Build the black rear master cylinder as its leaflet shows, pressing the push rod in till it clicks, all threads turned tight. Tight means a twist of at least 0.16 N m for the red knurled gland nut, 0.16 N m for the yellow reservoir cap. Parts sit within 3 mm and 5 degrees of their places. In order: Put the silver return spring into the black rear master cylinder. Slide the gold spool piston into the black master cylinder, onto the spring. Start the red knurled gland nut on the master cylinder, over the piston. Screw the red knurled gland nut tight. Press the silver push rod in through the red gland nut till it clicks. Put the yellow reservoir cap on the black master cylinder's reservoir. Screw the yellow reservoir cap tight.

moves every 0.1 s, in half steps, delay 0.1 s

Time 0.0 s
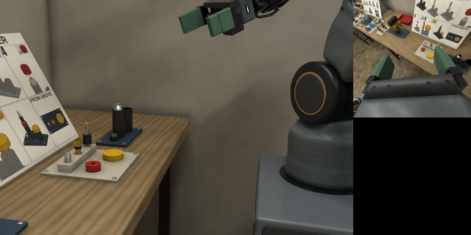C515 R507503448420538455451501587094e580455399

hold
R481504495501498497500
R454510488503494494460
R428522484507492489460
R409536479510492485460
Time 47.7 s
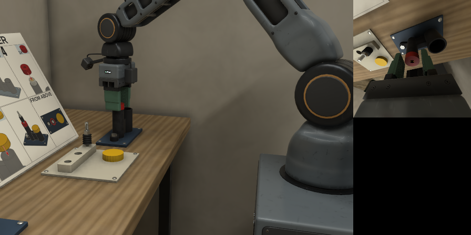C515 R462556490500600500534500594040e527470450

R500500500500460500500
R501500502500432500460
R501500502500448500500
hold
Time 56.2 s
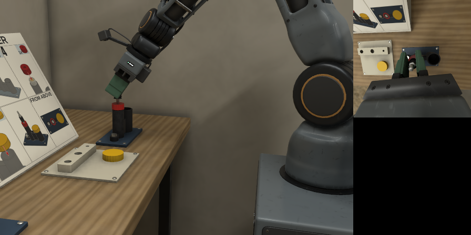C515 R459546490444583503506500600018e542459445

R500508500
R500512500
R500514500
R500518500
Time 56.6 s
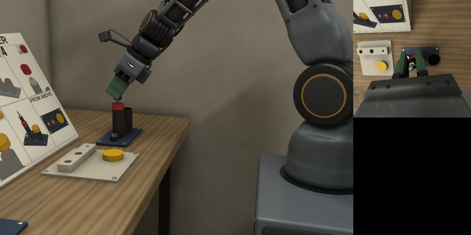C515 R459547490444583504506500600018e542459445

R500522500
R497528499
R497530499
R497530499
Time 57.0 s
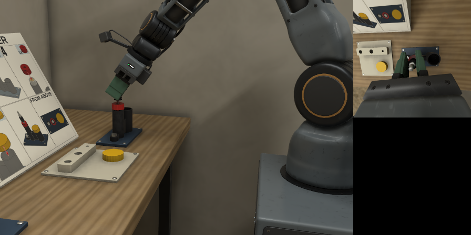C515 R459547490443582504507500600018e542460445

hold
hold
R499520498
R499512498
R499504498
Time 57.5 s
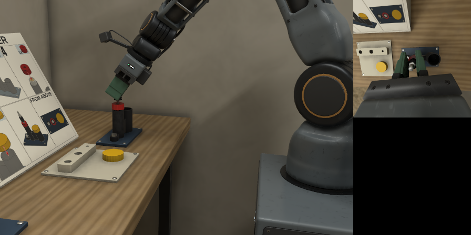C515 R459547490443582504507500600018e542460445

R499496498
R500494500
hold
R500496500
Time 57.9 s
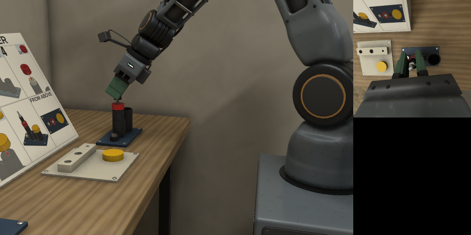C515 R459547490444583503506500600018e542460445

hold
R500500500
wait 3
R500500500500500500526
hold
hold
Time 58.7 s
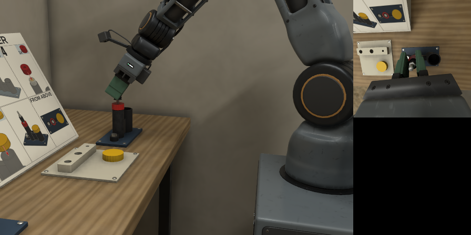C515 R459547490444583503506500600018e542460445

hold
hold
hold
R502498499
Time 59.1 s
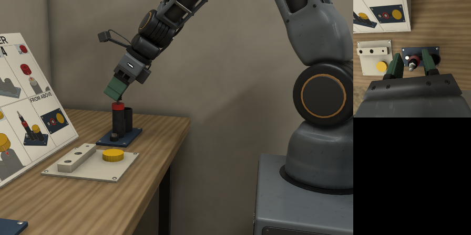C515 R459547490444583503506500600044e542460445

R502474499502496499500
R500442496506490494517
R503430470515470486500
R509440437523446475500
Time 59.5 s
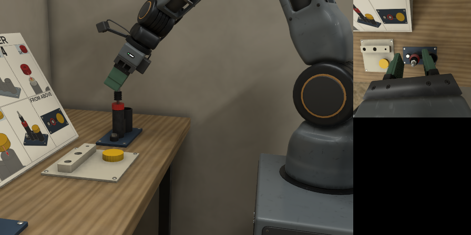C515 R459539489447584503500497600044e544458443

R512476414529428470500
R513518407529418467500
R513550411527412466500
R513568419524412465500
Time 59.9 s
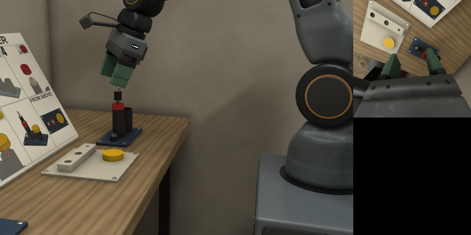C515 R462536474464593498454483587061e547456436

R513580430518414467500
R510590441514418469500
R509588460510434473500
R508582477507452480500
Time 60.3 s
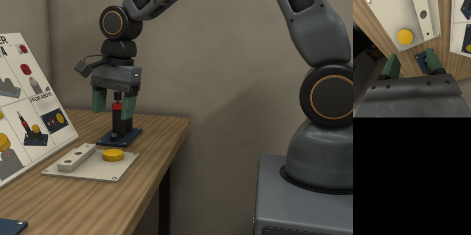C515 R465555457492600499406493532061e537459435

R504566491503474489500
R501552497500490496500
R500530500
R500510500
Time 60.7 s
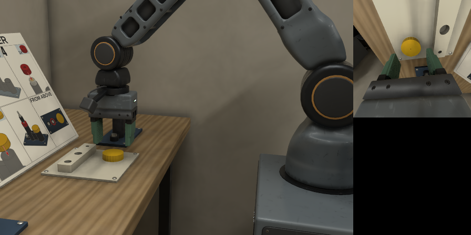C515 R465568455500600500401500515061e528464436

hold
hold
R501516502501502502500
R502530503
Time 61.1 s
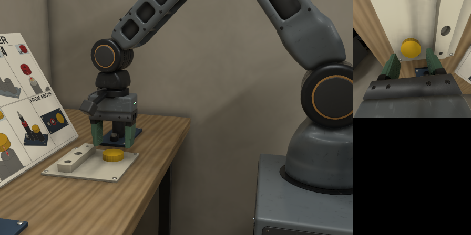C515 R465569455500600500401500515061e527465436

R502532503
R501524502
R500514500
R500504500
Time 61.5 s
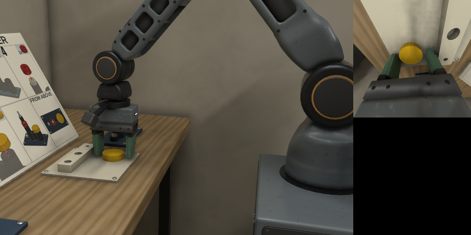C515 R466575456500600500401499516061e524467437

hold
R500500500500500500460
R500500500500500500460
R500500500500500500460
hold
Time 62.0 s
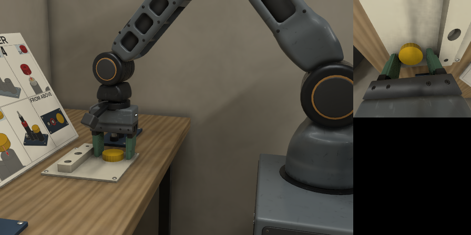C515 R466575456499600500401499516057e524467438

R500500500500500500460
R500500500500500500460
R500500500500500500490
R500500500500500500490
R500500500500500500490
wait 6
R518482503500496500500
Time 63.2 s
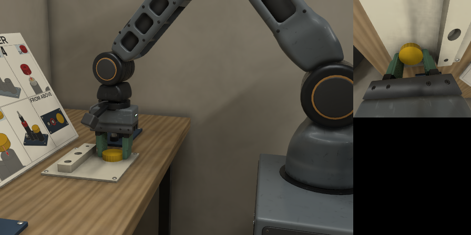C515 R466575456499600500401499516045e524467437

R537464511500492500500
R556452532500486500500
R566452554500480500500
R559452577500474500500
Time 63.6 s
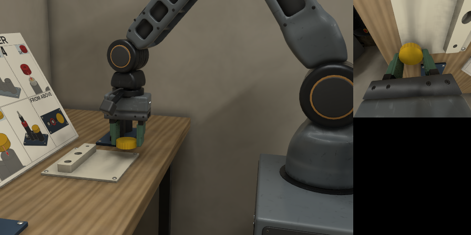C515 R474567460499600500400499508045e531462437

R544452592500470500500
R525456603501464497500
R510460608502460499500
R492466609502458499500
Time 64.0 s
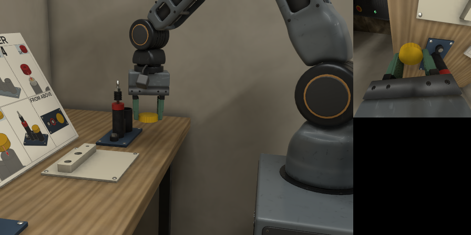C515 R483558480499600500401499484045e540459442

R479472607500456500500
R459482596500454500500
R442492580503456501500
R434504550503460501500
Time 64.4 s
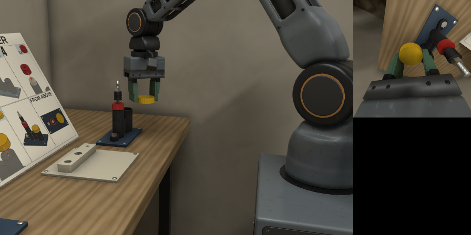C515 R476552502500600499412499453045e536465452

R438514525501466502500
R450518506500474500500
R466518497500482500500
R482512497
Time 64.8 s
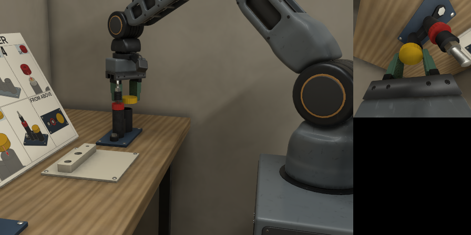C515 R464555507500600500425500434045e527474458

R495504499501498502500
hold
hold
R498508501
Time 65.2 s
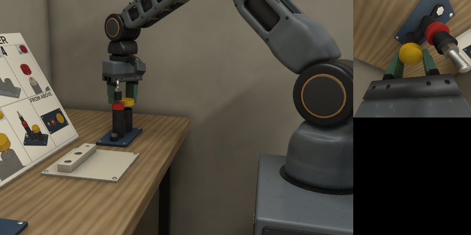C515 R463556506499600500427499432045e525475458

R499516503501500497500
R499516503
R498512501
R500510500
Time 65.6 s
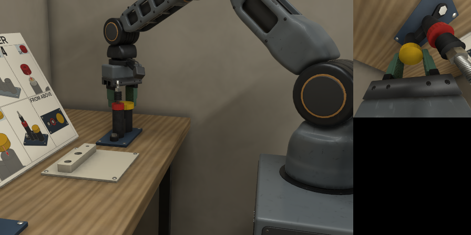C515 R463559507501600500427501432045e524477459

R500512500
R500512500
R500510500
R500508500
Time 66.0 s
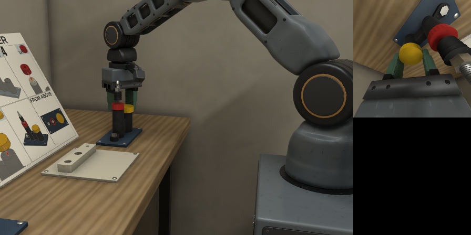C515 R463561507500600500427500432045e524478459

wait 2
R504504502500542500500
R507502505500584500500
R511502503500600500500
R511502503500600500500
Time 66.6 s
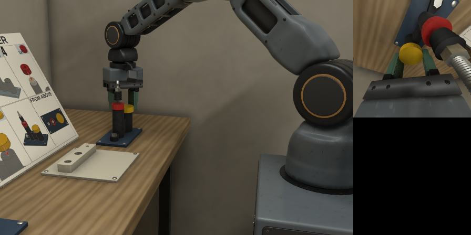C515 R463561507500600500410500457045e524477460

R512502500500600500500
R511502498500602500500
R511502496500602500500
R510502494500600500500
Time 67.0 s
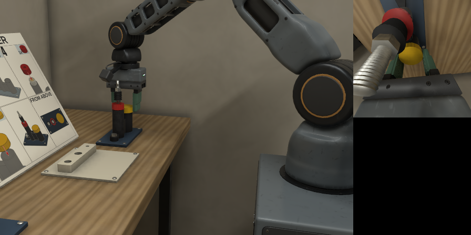C515 R466561508500600500405500530045e525476459

R507502492499600498500
R507502492499594498510
R503502494500560500500
hold
